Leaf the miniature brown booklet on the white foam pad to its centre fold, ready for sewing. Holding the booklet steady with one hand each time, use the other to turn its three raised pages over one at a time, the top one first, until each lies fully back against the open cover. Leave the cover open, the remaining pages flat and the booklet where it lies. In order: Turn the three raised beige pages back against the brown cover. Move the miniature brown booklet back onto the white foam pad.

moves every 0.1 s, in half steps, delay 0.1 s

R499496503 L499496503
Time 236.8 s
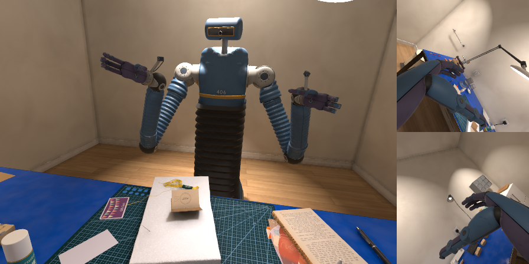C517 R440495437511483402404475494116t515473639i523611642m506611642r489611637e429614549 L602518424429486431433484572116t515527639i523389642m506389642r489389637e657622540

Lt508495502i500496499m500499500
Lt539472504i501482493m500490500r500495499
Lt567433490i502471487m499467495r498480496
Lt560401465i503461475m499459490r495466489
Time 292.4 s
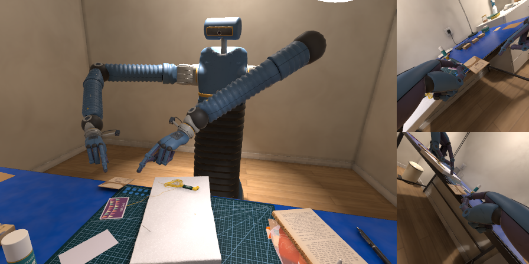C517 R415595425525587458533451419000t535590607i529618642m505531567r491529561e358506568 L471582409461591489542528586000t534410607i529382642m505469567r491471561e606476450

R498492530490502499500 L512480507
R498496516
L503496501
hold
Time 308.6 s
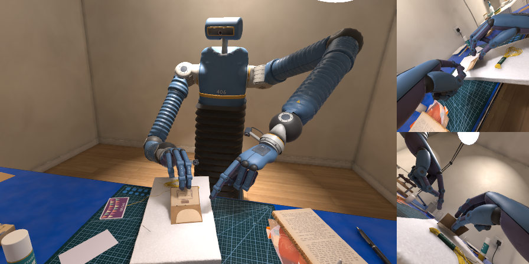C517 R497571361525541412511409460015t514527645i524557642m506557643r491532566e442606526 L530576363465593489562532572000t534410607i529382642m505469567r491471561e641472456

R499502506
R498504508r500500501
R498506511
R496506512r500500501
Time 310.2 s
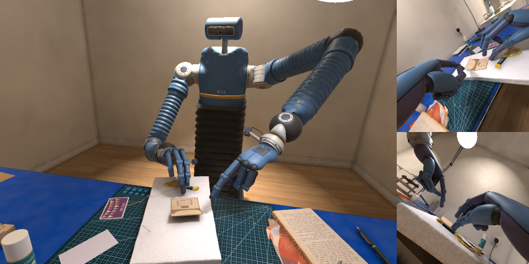C517 R496574369525541412511409460016t515526645i524557642m506557643r491532571e440611534 L530576363465593489562532572000t534410607i529382642m505469567r491471561e641472456

hold
hold
R499490503501500502500 L501488504500498500500
R499482506504500502500t500498500i500502500m500502500 L501476509499496498500
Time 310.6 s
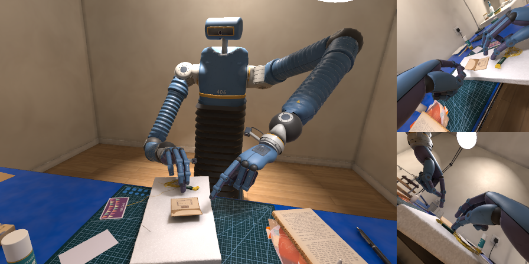C517 R496574370525541412511409460016t515526645i524557642m506557643r491532571e440611535 L530576363465593489562532572000t534410607i529382642m505469567r491471561e641472456

R496468512508500502500t500496500i500504500m500504500 L505460518498492497500
R492456520511502502500t500498500i500502500m500501500 L511446527498490497500
R484442530514502503500t500496500i500504500m500503500 L516438542497486495500
R478438539518502505500t500493500i500506500m500506500 L521436553497484495500
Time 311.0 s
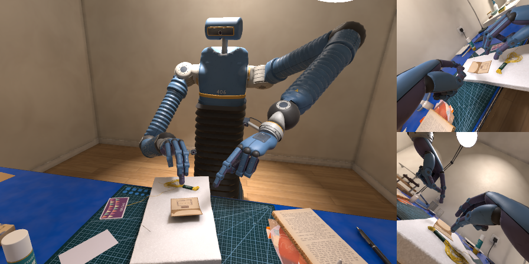C517 R495568373523547415512412454022t515523645i524560642m506560643r491532571e434608534 L532568367467593485558532575000t534410607i529382642m505469567r491471561e644466459

R468434550518502505500t500490500i500509500m500510500 L525442563495484496500
R463434560518502505500t500489500i500510500m500511500 L527448566495482496500e559494528
R458438564518502505500t500489499i500511500m500510500e415444509 L527460566497484495500e562516521
R458444564515502504500t500489499i500511500m500510500e421446514 L523464559497486495500e560530518
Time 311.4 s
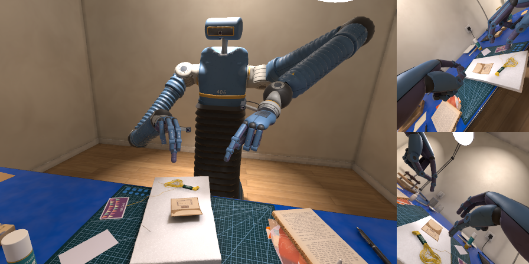C517 R488555385520559422514419443045t515511645i524571643m506572643r491532571e419598533 L537557380473594478548533581000t534410607i529382642m505469567r491471561e657460466

R461452557512502504500t500489498i500510500m500510500 L519472550498490497500e548536511
R467466548511500502500t500489498i500510500m500511500 L515482540501492497500e535538506
R477474534t500490498i500510500m500511500 L511488527501494497500e523530502
R486484522503500501500t500490500i500511499m500511499 L507490517499496498500e512520499
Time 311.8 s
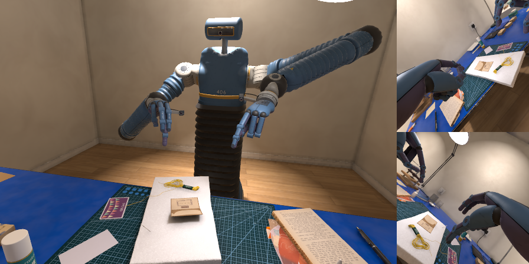C517 R480547396517566427515425436073t515497642i524585643m506586643r491532571e404588537 L541552389477594475543533584000t534410607i529382642m505469567r491471561e669467470

R495492511503500501500t500490500i500511500m500510500 Le503510498
R498496504t500489499i500511500m500510500
Rt500488498i500510500m500510500
Rt500489498i500510500m500510500
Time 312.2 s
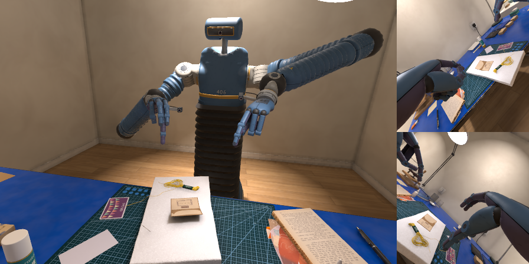C517 R478546398517567428515426435101t515484642i524600642m506600643r491532571e401586538 L542551391478594474542533584000t534410607i529382642m505469567r491471561e672469471

Rt500491497i500509500m500510500
Rt500494498
hold
hold
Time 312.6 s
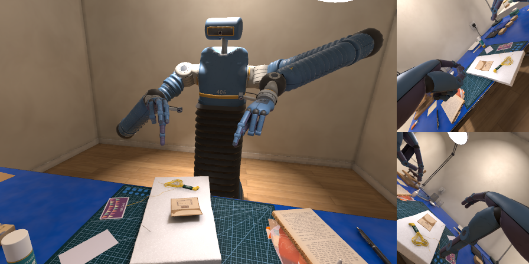C517 R478546398517567428515426435116t515473639i524610642m507611643r491532571e401586538 L542551391478594474542533584000t534410607i529382642m505469567r491471561e672469471

hold
hold
hold
hold
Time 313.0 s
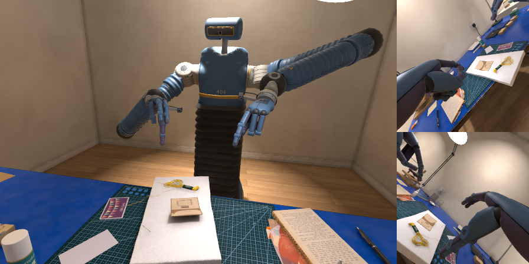C517 R478546398517567428515426435116t515473639i524610642m507611642r491532571e401586538 L542551391478594474542533584000t534410607i529382642m505469567r491471561e672469471

hold
hold
hold
hold
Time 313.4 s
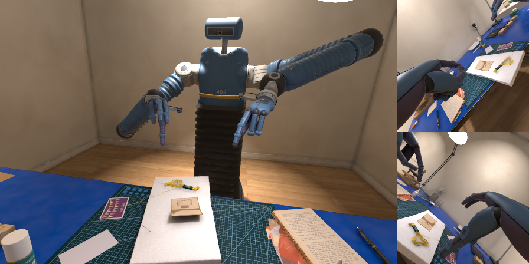C517 R478546398517567428515426435116t515473639i524610642m507611642r491532571e401586538 L542551391478594474542533584000t534410607i529382642m505469567r491471561e672469471

done
